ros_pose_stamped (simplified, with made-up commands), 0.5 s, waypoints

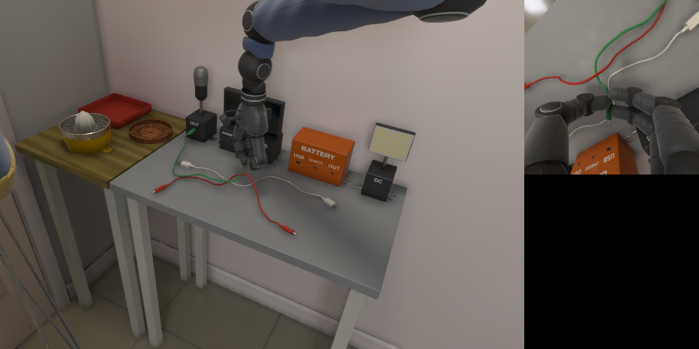R 705 -40 870, 1 -1 -100, 39 92 0, 0, tips 0 -13 159, 15 5 160, -15 10 160. Base. Camera 79 -598 1415, 64 52 -57, 67 -74 8
pose: {position: {x: 0.7046, y: -0.0400, z: 0.8704}, orientation: {x: 0.197, y: 0.980, z: -0.002, w: 0.007}}
gripper: {position: 0.0000}
thumb: {thumb_x: 0.0000, thumb_y: -0.0135, thumb_z: 0.1590}
index: {index_x: 0.0152, index_y: 0.0049, index_z: 0.1599}
middle: {middle_x: -0.0152, middle_y: 0.0100, middle_z: 0.1601}
base: {forward: 0.0000, left: 0.0000, turn_left: 0.000}

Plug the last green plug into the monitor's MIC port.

pose: {position: {x: 0.7116, y: 0.0115, z: 0.8690}, orientation: {x: -0.035, y: 0.999, z: 0.001, w: 0.012}}
gripper: {position: 0.0002}
thumb: {thumb_x: 0.0000, thumb_y: -0.0047, thumb_z: 0.1539}
index: {index_x: 0.0152, index_y: -0.0013, index_z: 0.1560}
middle: {middle_x: -0.0152, middle_y: 0.0021, middle_z: 0.1561}
